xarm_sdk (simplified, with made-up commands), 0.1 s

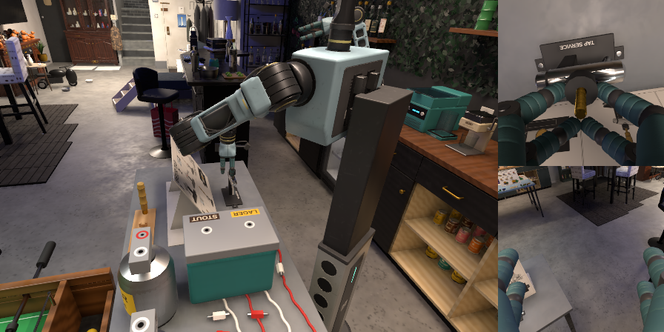R 434 -399 638, 83 44 -35, 45 -89 -7, 112, tips 19 -66 131, 19 66 131, -19 66 131, -19 -66 131. L 402 92 137, 1 0 -100, -75 66 -1, 23, tips 19 20 131, 19 -20 131, -19 -7 127, -19 7 127. Base. Camera -353 790 735, 59 -65 -49, -72 -69 4
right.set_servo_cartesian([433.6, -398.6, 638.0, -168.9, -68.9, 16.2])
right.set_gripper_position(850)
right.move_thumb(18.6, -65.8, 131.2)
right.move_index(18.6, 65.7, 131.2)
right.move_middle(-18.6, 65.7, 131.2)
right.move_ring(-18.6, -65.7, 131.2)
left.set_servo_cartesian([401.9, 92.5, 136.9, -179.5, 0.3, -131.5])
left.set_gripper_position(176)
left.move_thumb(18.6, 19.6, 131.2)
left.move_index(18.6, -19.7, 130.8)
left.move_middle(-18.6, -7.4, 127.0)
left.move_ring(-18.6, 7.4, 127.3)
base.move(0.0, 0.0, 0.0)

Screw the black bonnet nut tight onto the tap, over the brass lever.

right.set_servo_cartesian([433.4, -398.9, 638.0, -169.0, -69.0, 16.3])
left.set_servo_cartesian([407.8, 80.9, 136.5, -179.6, 0.2, -167.7])
left.set_gripper_position(63)
left.move_thumb(18.6, 11.5, 129.1)
left.move_index(18.6, -6.2, 126.5)
left.move_middle(-18.6, -6.9, 127.1)
left.move_ring(-18.6, 6.8, 126.9)
base.move(-0.1, -0.1, 0.0)
